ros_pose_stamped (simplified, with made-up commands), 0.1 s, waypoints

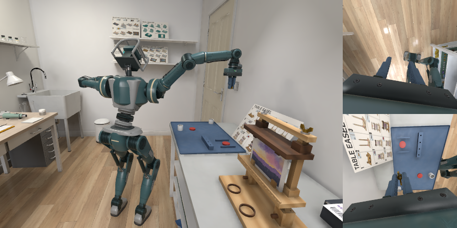R 122 -727 386, 1 0 -100, -61 79 0, 13. L 329 333 166, -1 0 -100, 0 -100 0, 46. Base. Camera -1091 -738 514, 91 32 -28, 34 -94 3
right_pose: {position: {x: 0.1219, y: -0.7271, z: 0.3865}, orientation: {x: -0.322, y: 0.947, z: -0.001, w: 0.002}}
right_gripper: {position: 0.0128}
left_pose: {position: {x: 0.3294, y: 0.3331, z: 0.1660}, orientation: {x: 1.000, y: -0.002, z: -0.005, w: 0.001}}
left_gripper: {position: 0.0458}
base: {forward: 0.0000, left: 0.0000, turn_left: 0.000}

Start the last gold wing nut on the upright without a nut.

right_pose: {position: {x: 0.1172, y: -0.7282, z: 0.3912}, orientation: {x: -0.329, y: 0.944, z: 0.000, w: 0.001}}
right_gripper: {position: 0.0002}
left_pose: {position: {x: 0.3294, y: 0.3323, z: 0.1667}, orientation: {x: 1.000, y: -0.002, z: -0.005, w: 0.001}}
base: {forward: -0.0006, left: -0.0003, turn_left: 0.000}
